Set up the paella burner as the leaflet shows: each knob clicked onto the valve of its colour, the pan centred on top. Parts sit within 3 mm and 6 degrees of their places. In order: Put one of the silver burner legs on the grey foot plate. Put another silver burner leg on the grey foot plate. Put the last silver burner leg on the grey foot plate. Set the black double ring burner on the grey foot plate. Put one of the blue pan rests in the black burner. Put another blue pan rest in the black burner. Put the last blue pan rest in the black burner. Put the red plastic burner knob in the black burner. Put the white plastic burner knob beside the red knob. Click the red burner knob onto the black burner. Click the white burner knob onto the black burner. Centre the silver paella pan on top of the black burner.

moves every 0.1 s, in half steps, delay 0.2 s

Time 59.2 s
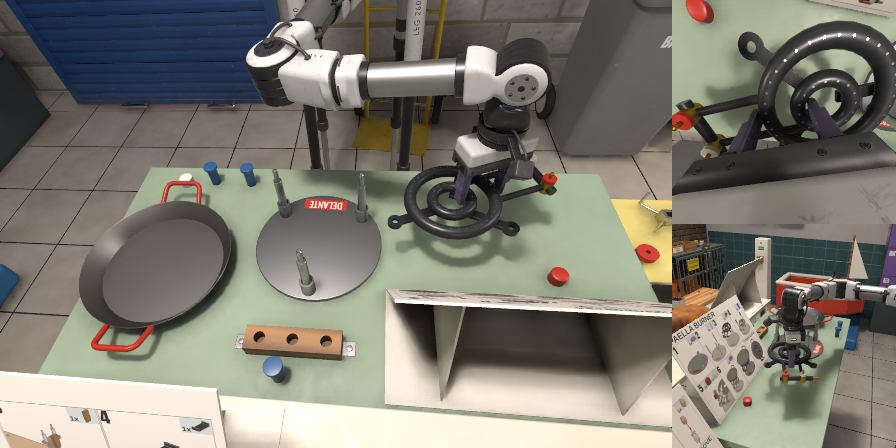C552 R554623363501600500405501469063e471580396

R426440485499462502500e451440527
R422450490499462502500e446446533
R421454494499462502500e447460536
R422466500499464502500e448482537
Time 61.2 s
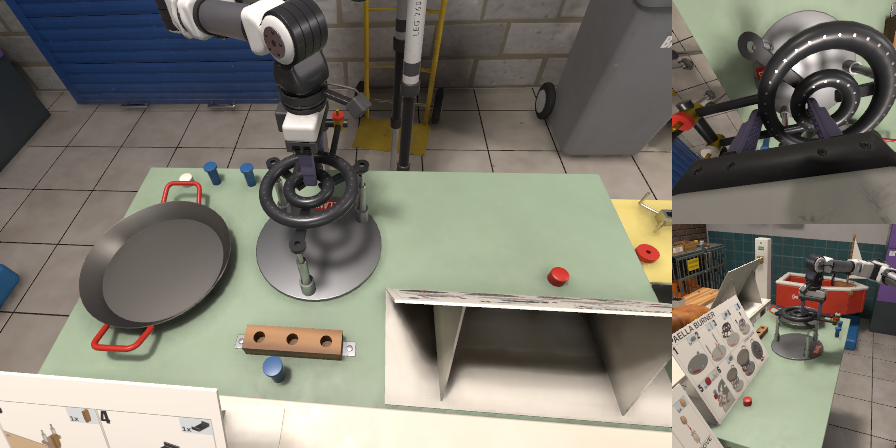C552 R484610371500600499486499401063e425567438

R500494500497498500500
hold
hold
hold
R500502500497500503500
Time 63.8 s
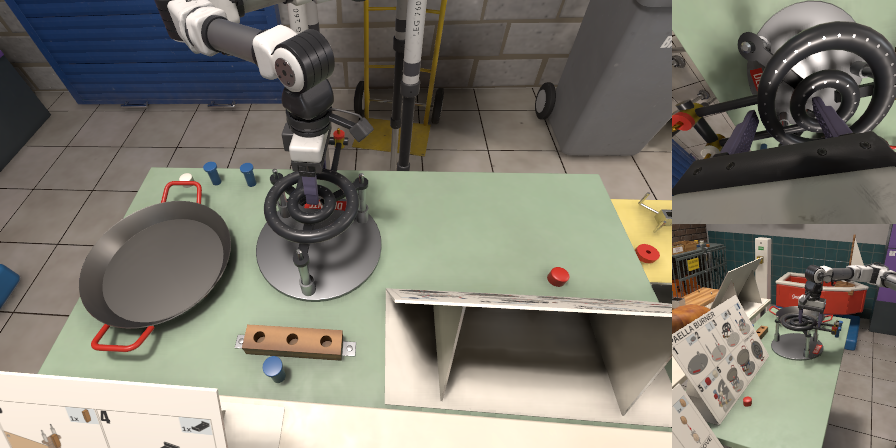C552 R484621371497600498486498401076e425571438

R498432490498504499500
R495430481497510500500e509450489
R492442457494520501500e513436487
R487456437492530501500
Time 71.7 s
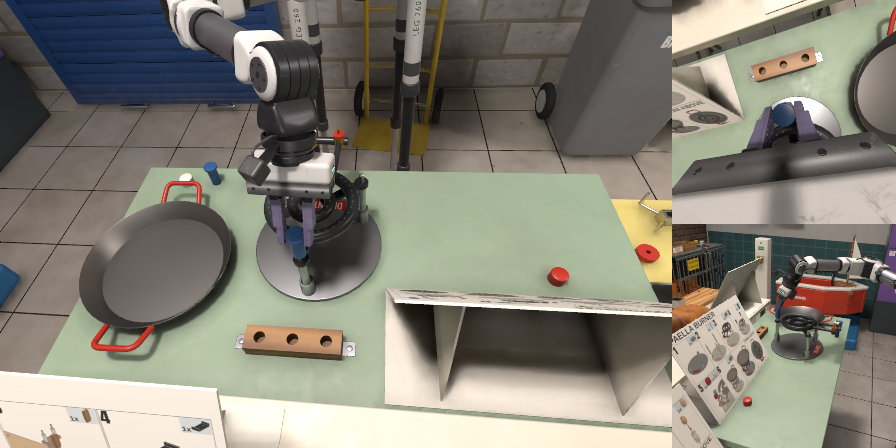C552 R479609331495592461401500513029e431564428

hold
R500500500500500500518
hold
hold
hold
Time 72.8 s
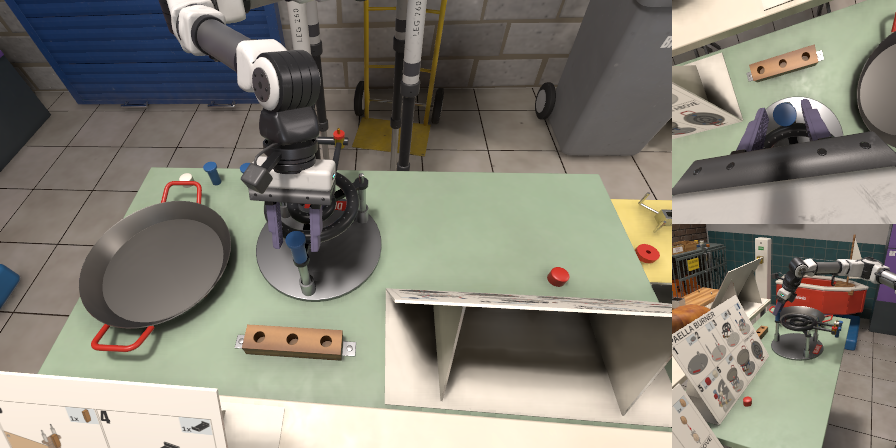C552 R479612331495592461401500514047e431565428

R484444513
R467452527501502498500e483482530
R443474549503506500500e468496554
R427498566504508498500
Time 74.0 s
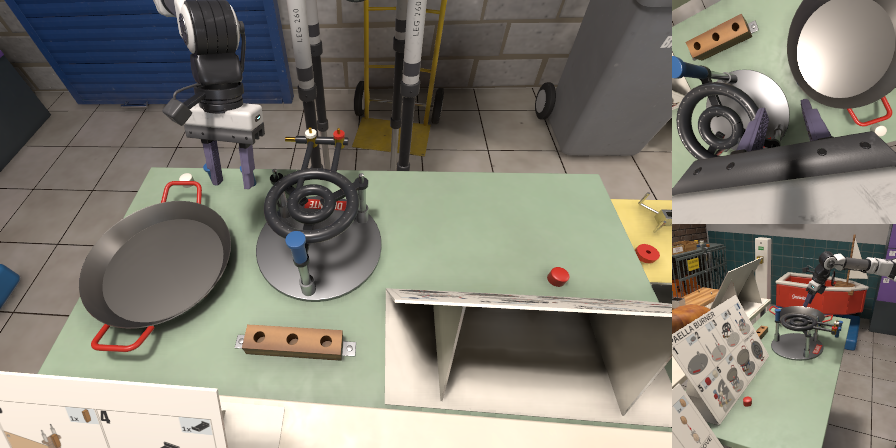C552 R448611366492594467403501524047e416567468

R485562599504508498500
R489562598506508499500e506538593
R490560593506508499500
R491554586504506501500
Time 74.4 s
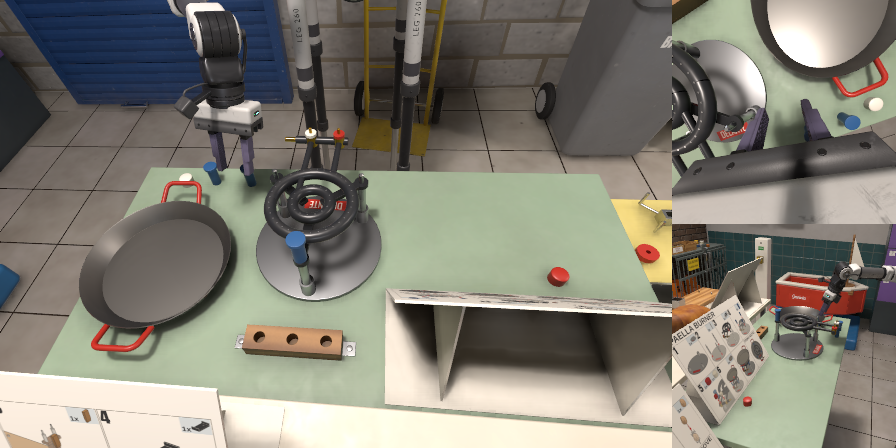C552 R444622384492595469404501529047e415572483

R492546569503506500500
R495532550
R497516526
hold
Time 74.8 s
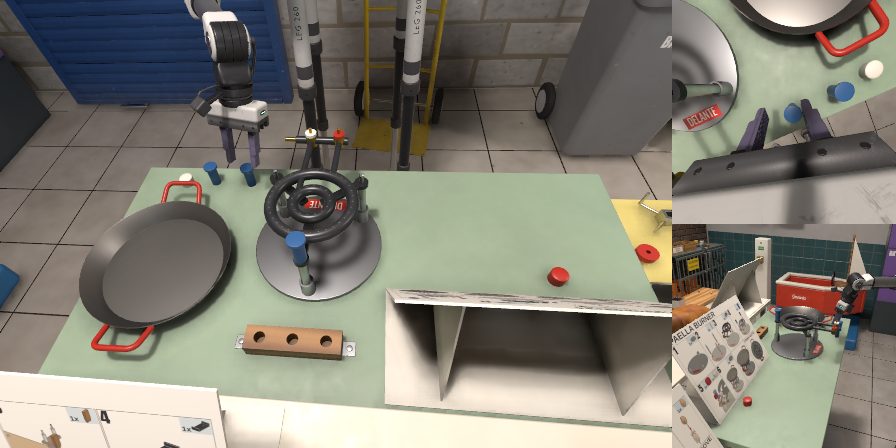C552 R443632400490595472406500533047e418578500

hold
hold
hold
R497518500
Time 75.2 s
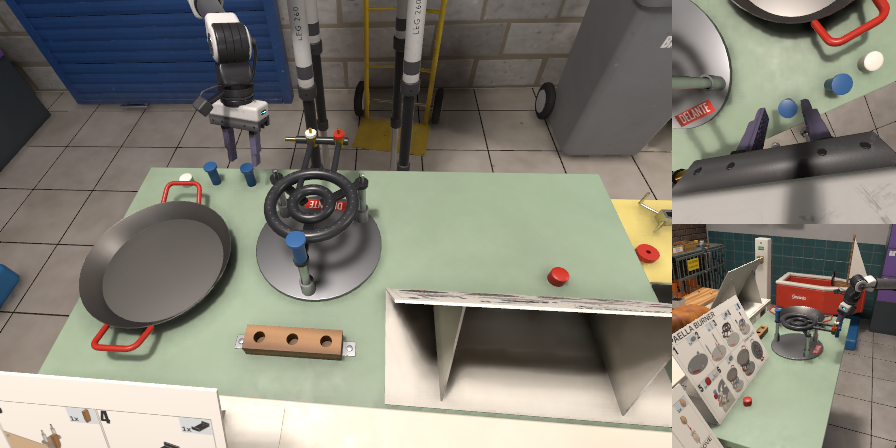C552 R442633402490595472406500533047e419579504

R496536502
R497544503
R499538502
R500524500
R500510500
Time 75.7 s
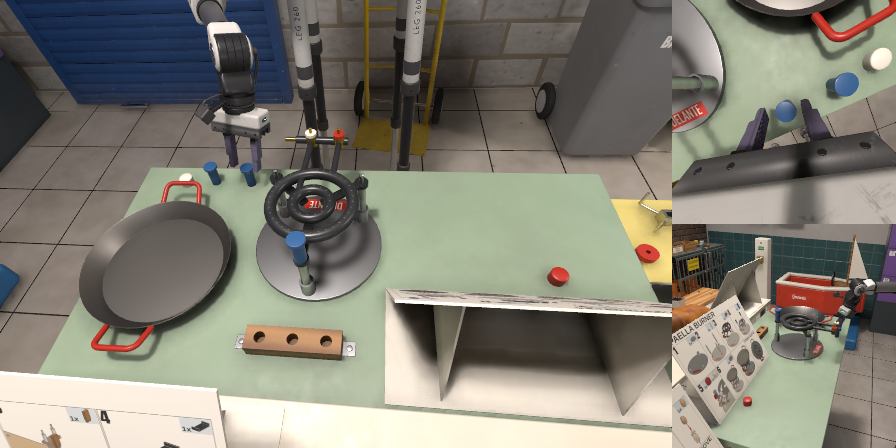C552 R442638402490596472406500533047e419582504

hold
R500500500500500500474
hold
R500500500
hold
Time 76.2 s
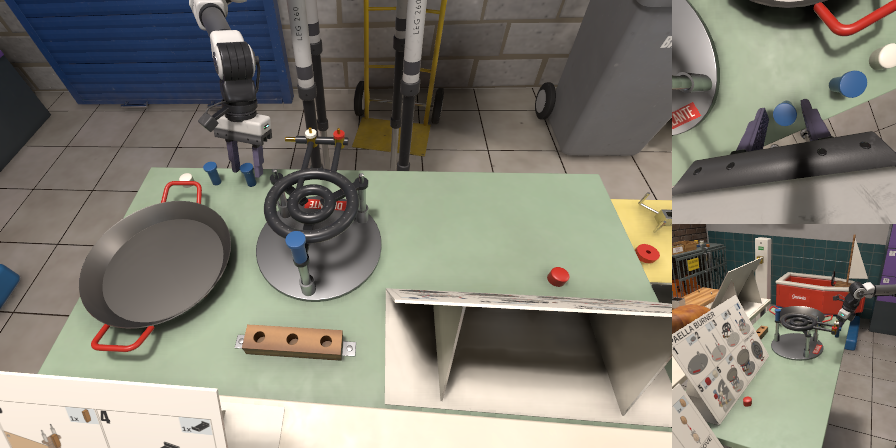C552 R442641402490596472406500533047e419583504

hold
hold
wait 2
R500478500500500500490
R501454498
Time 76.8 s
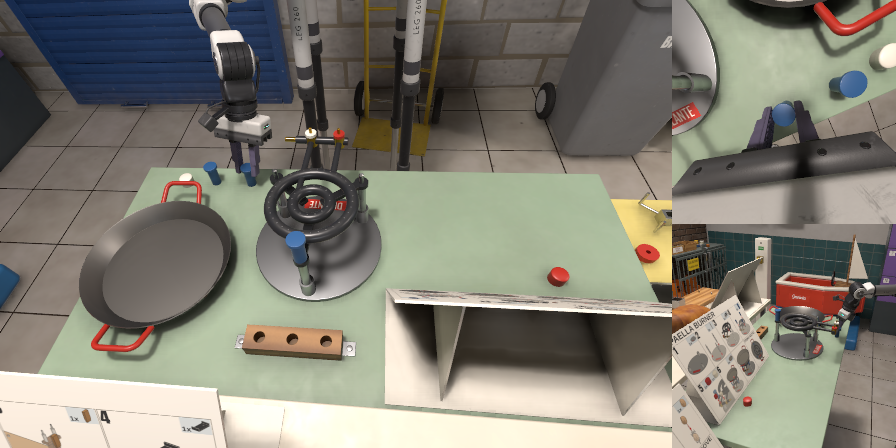C552 R442641402490596472406500533029e419583504

R509428495
R520414491
R530404486500498500500
R535398483501496498500
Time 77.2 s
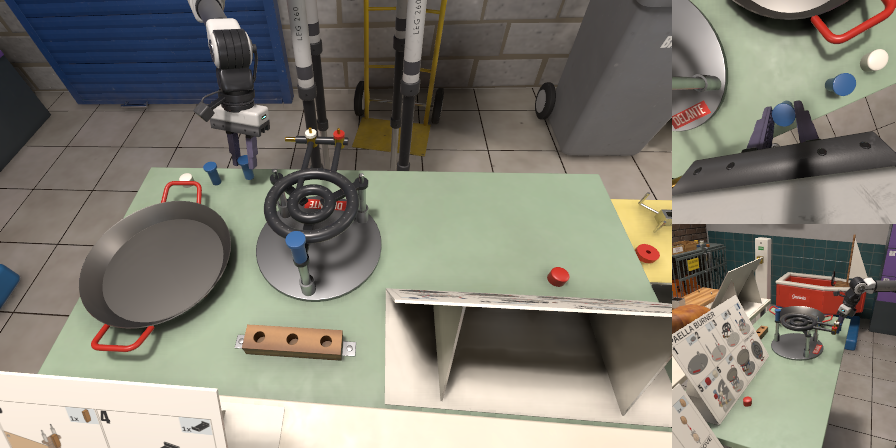C552 R442634402490596472406500533029e419579504

R544398479501496498500
R550404477500496500500
R566418471500496500500
R578432466500496500500
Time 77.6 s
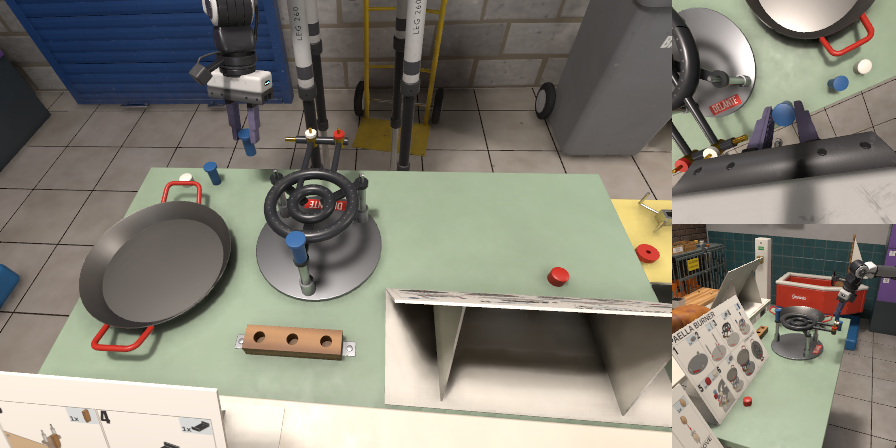C552 R449614399491596472405500532028e416568496

R590454460500496500500
R595474457500496500500
R602488455500496500500
R602498455500496500500
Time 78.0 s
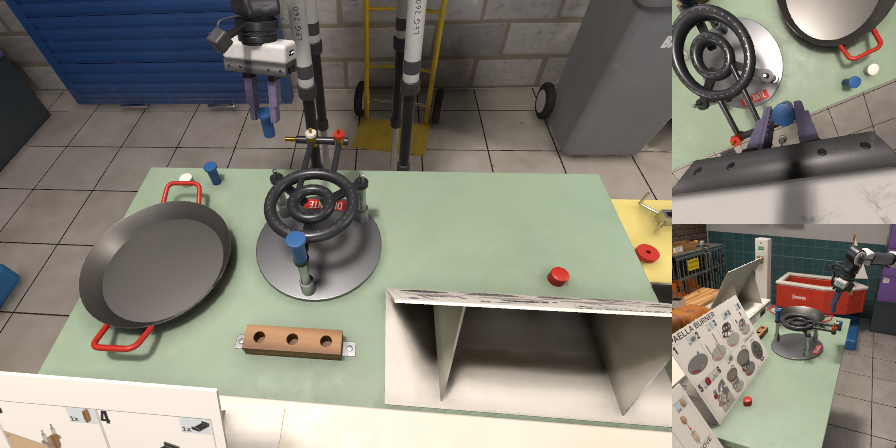C552 R467599391491596472404500529028e416555475

R604506456498496499500
R601512457498496499500
R597518458500496500500
R586522462500496500500
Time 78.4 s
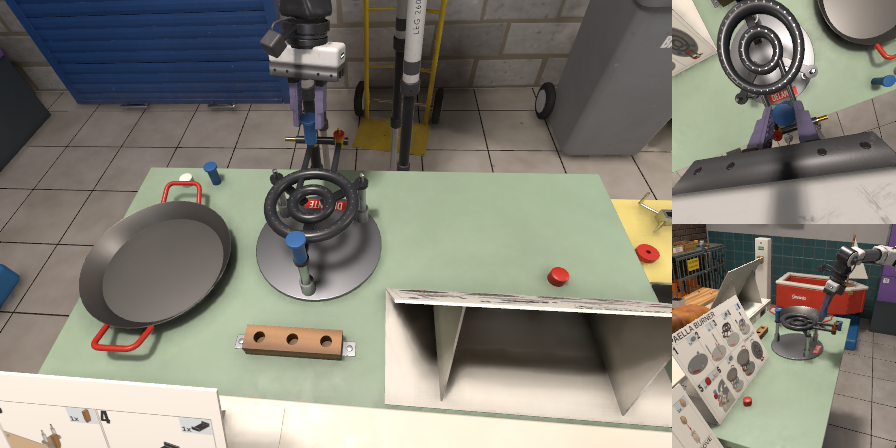C552 R488599383492596472403500526028e422549452

R568522471
R547516482
R525508489
hold
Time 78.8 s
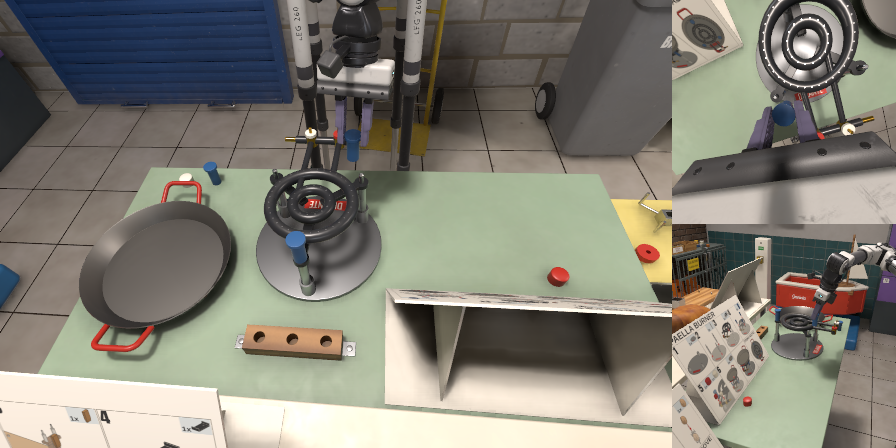C552 R502603376493596472403500524028e428548438

R500500500
hold
hold
hold
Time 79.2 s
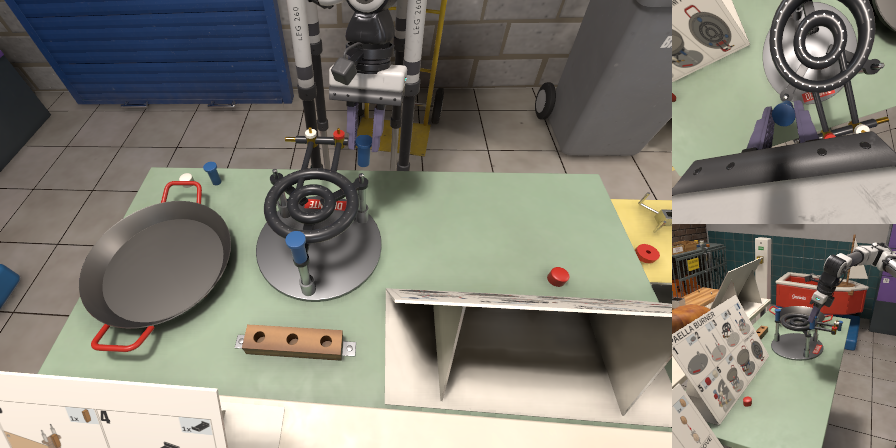C552 R506604375493596472403500524028e430548435

hold
R495506491
R493512481
R493518481
R495518488
R498518493
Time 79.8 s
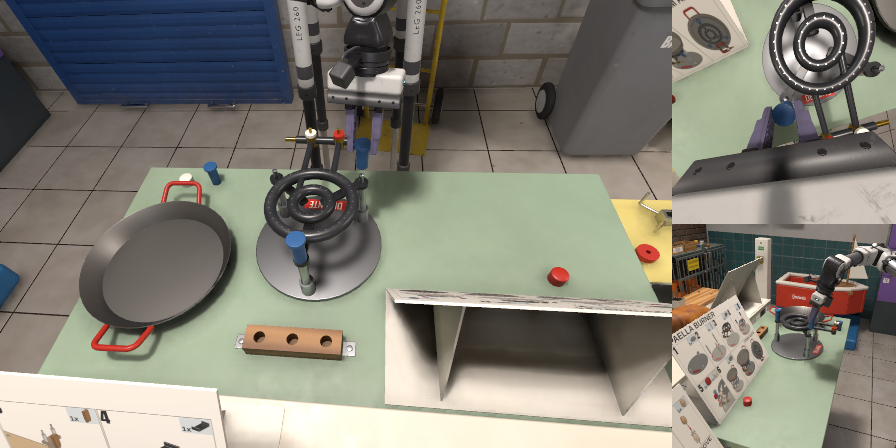C552 R505605374493596472403500524028e430549434

R500520497e498520496
R500526500e497522497
R499528502e498516499
R499518502
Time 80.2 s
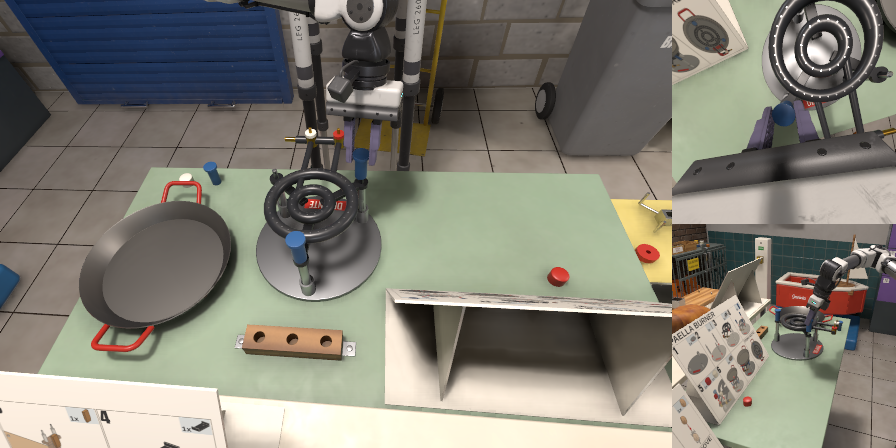C552 R504609372493596472403500524028e430551433

hold
hold
R500504500
hold
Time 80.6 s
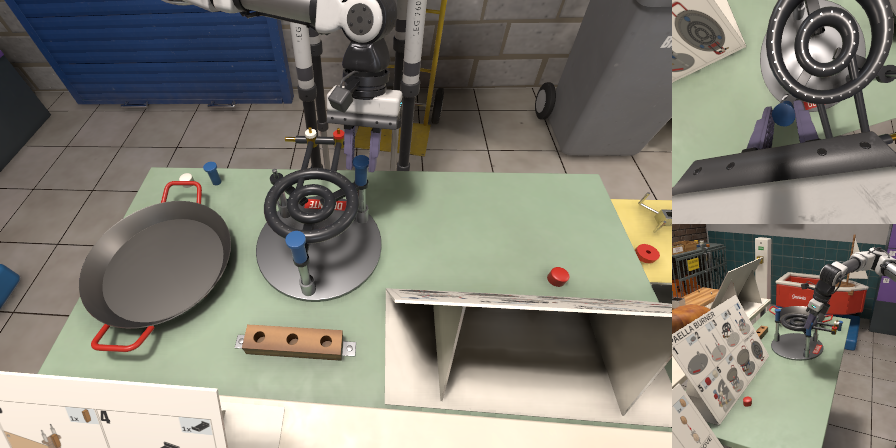C552 R504612372493596471403500524028e429553433

R500504500502500501518
hold
hold
hold
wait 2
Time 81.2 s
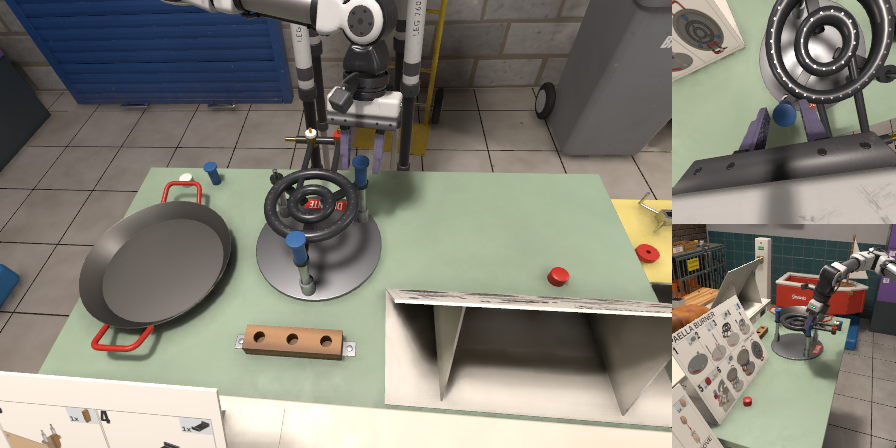C552 R504613372493596472403500524047e430553433

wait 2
R500478500
R499456502
R485440506500502500500
R466442513500506500500
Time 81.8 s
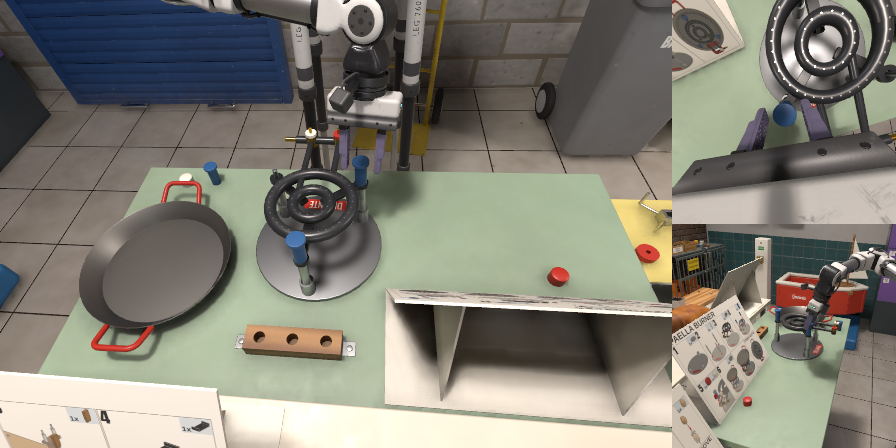C552 R504612372493596472403500524046e430553433

R434458526501512498500
R410476537501516498500
R395488542501520498500
R392492543500520500500
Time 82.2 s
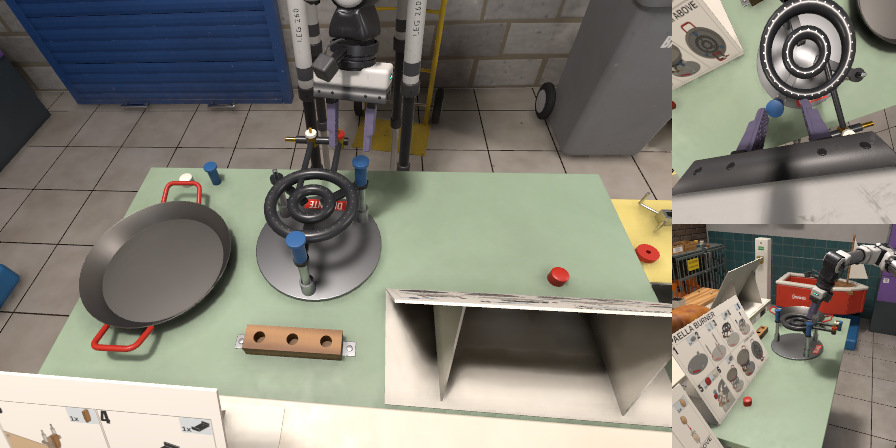C552 R498601374492596472404500528046e427548441

R392498543502522501500
R393508544502522501500e475524599
R396520544503522500500
R397532542500522500500
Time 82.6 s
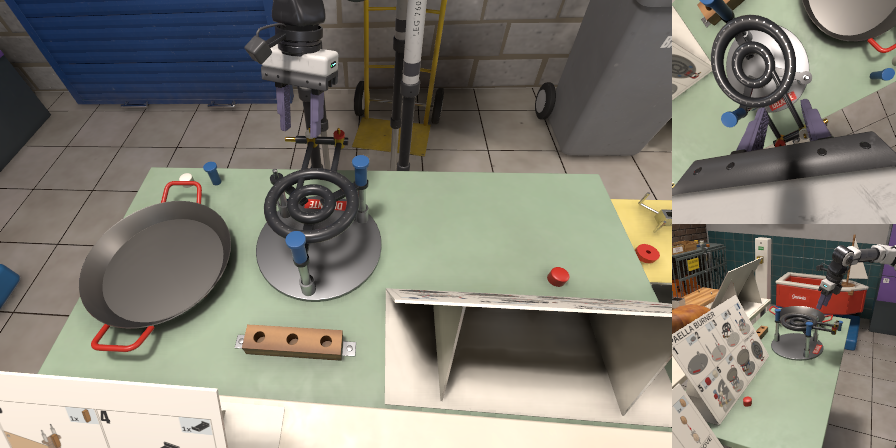C552 R476599383489596474409500541046e419550462

R400544539500522500500
R406554539500522500500
R411562535502520501500
R414570535500520503500
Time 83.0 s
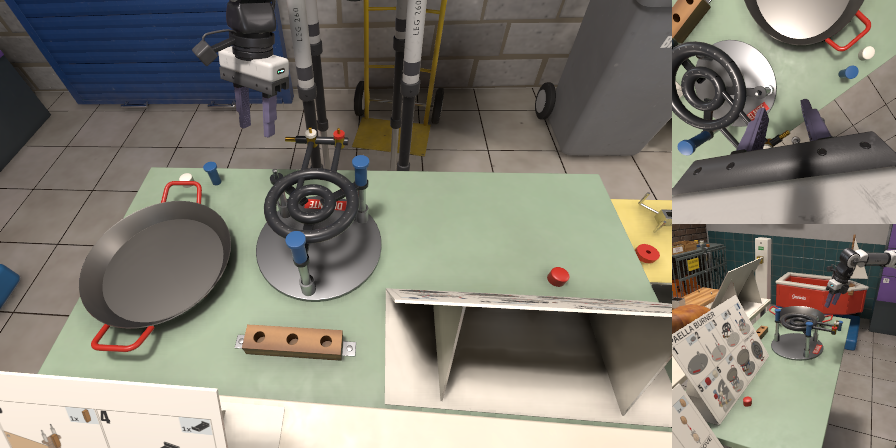C552 R455605391485596476416501555046e416556481

R417572535500520503500
R418572536499520502500
R421568533499520502500
R428562531499518502500
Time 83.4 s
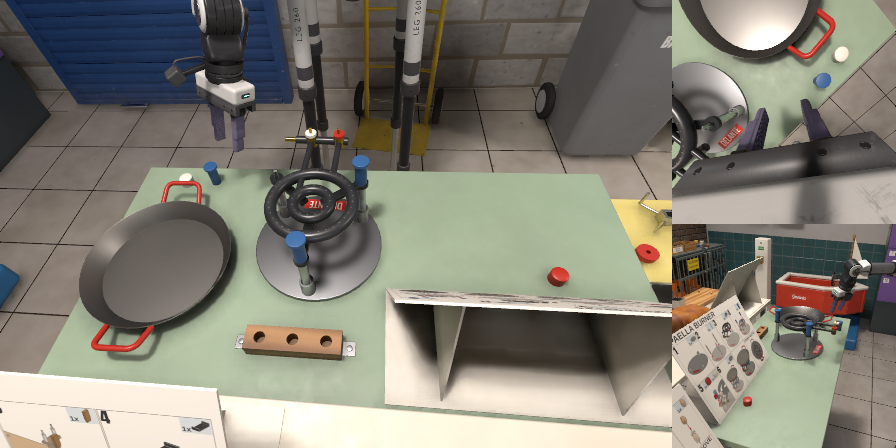C552 R438618398481596479425500566046e416564495

R444548524499514502500
R460534516499510502500
R478518508
hold
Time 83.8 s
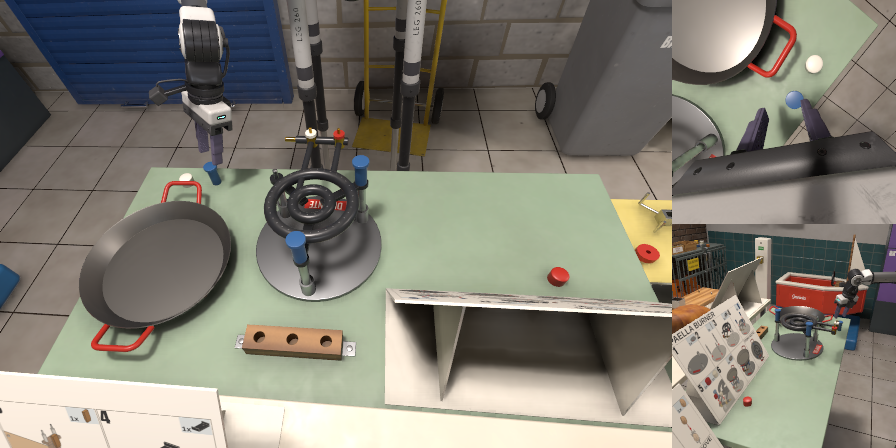C552 R423631403479596481433500575046e418570504

hold
hold
R500500500
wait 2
R500518500
R500534500
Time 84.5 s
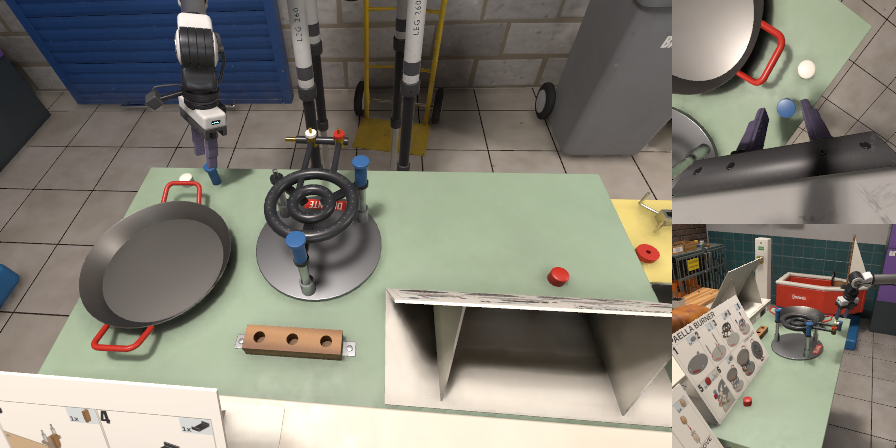C552 R420633404478596481435500576046e419572505

R499544502
R499538502
R499524502
R500510500
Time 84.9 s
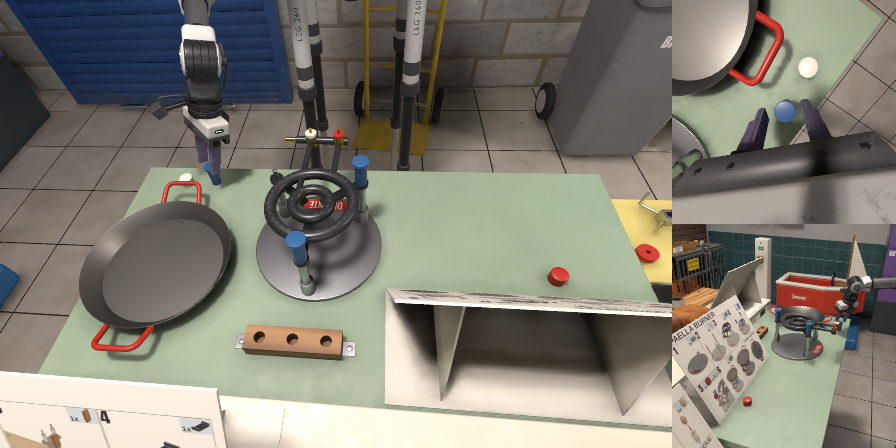C552 R420639404478596481435500576046e419574505

hold
R500500500500500500474
hold
hold
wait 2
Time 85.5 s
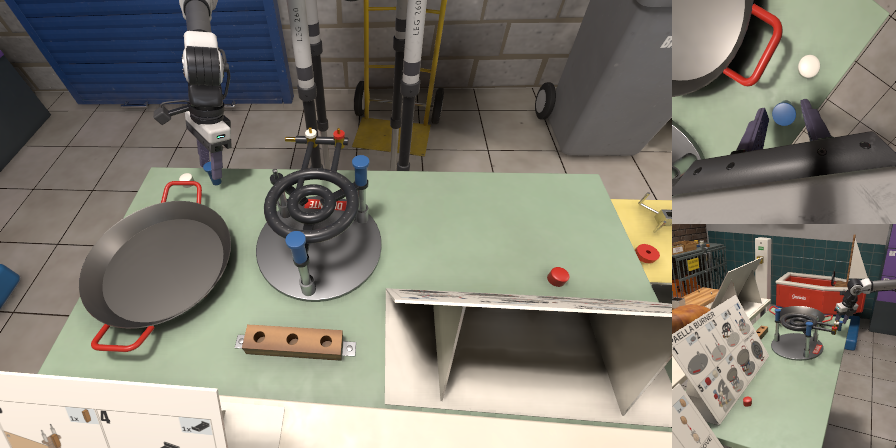C552 R420641405478596481435500576046e419576505

hold
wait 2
R501480498500500500490
R505458497501498498500
R521442487501490498500
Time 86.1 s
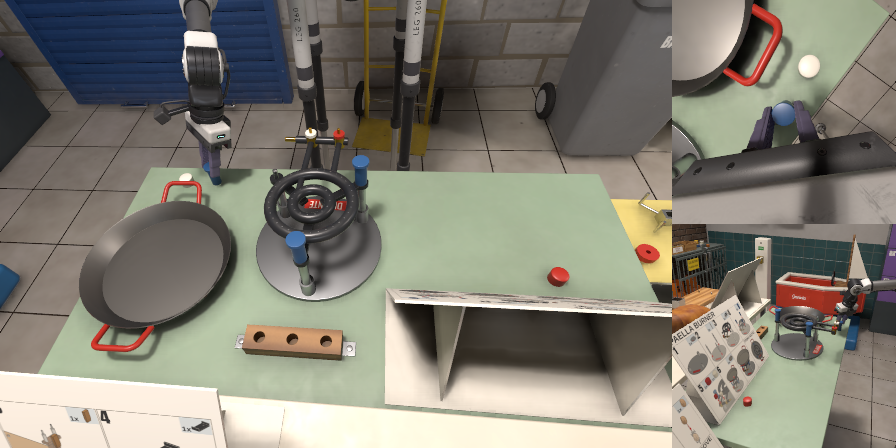C552 R420641405478596481435500576029e419576505

R540440476501480498500
R558440468503472500500
R566440464501468498500
R572442461501464498500
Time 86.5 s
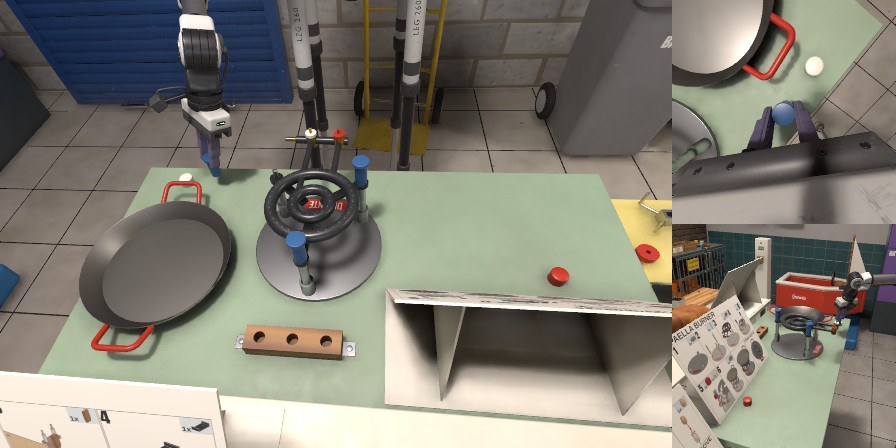C552 R424632402480596480430500572028e418571503

R572442461501464498500
R572442461500464500500
R572444461498466499500e494486451
R572448461498466499500e496486445
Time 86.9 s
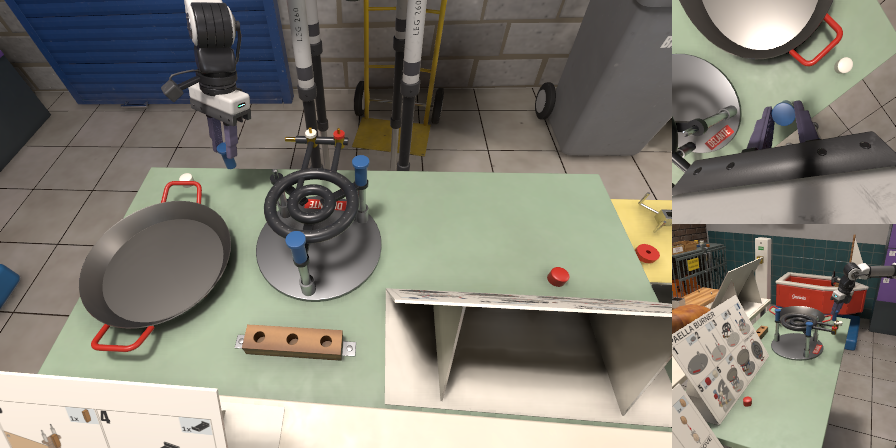C552 R438620395485596477415499553028e416564494

R573452459498466499500
R573458459497468500500
R568468463497470500500
R553478471497476500500
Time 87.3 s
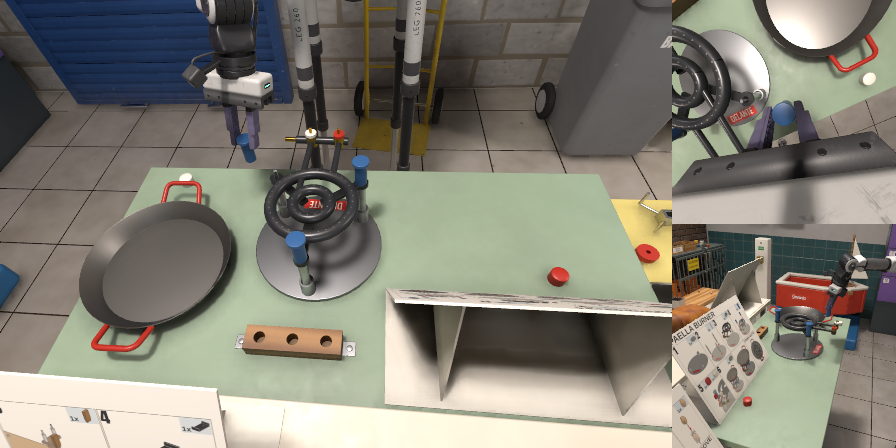C552 R453609387491596474405500531028e415560482

R538486479498484499500
R522492489498492499500
hold
hold
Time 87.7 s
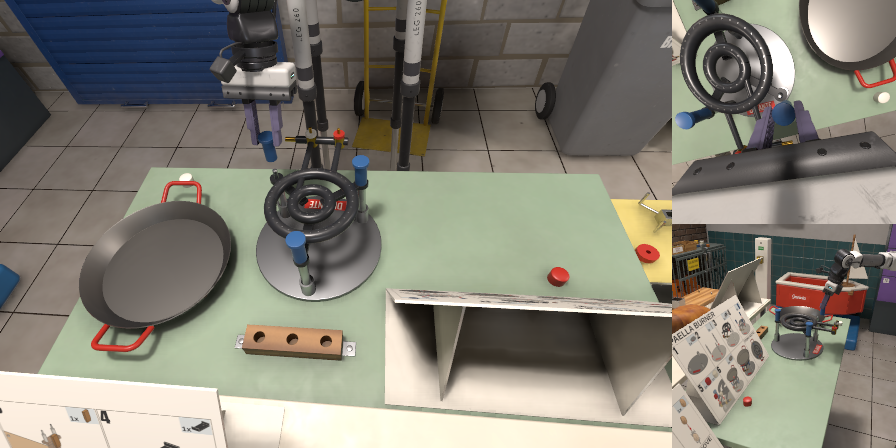C552 R464604381496596471401500515028e416558473

hold
hold
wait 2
R498506490
R495512481
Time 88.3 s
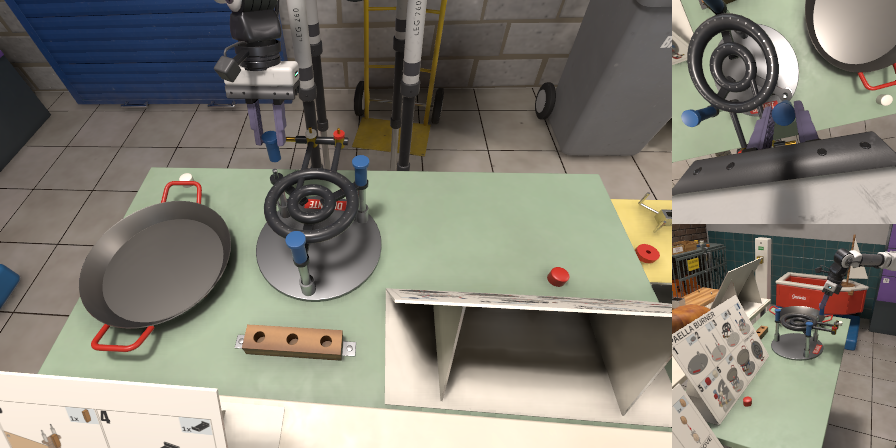C552 R465604381496596471401500514028e416558472

R497516479
R499516486
R499516494
R498520499
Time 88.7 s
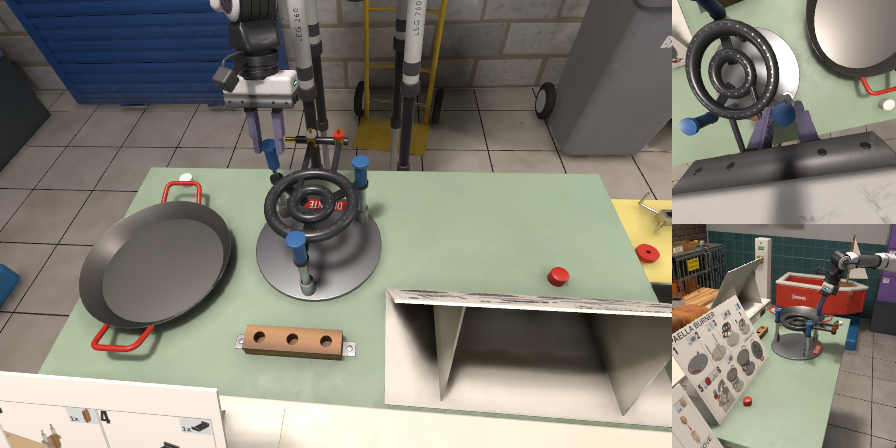C552 R465606378497596471401500514028e416559470

R498524499
R500528500
R500518500
hold
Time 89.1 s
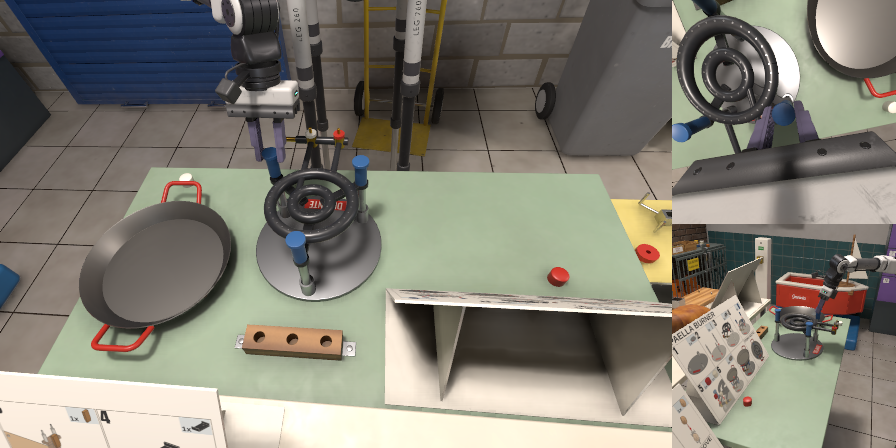C552 R464611377496596471401500514028e416561469

hold
R500500500502500501518
hold
hold
hold
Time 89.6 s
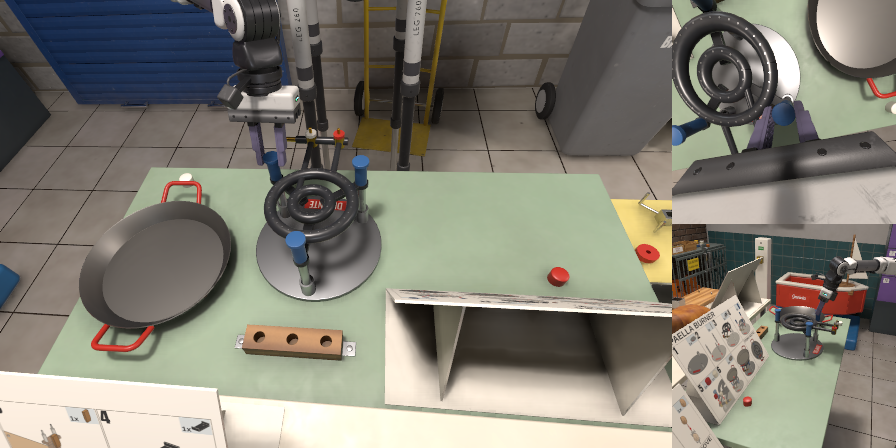C552 R464612377496596471401500514028e416562469

hold
hold
hold
hold
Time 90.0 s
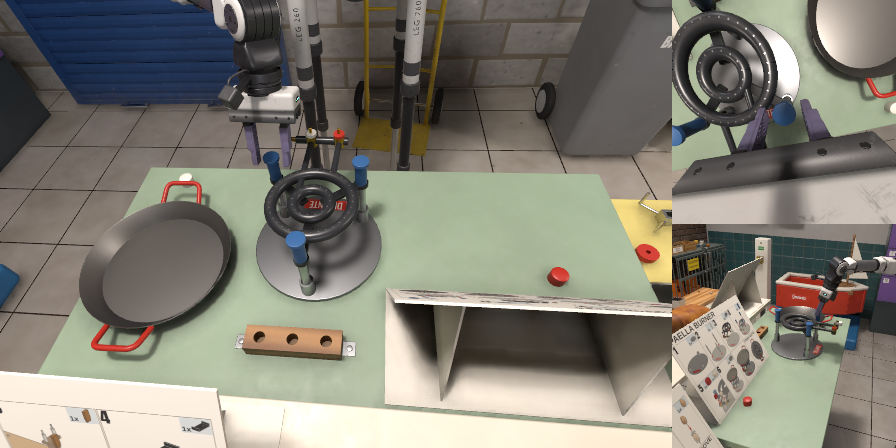C552 R464612377496596471401500514046e416561469

R500484500
R500466500
R500448500
R500440500
R500446500
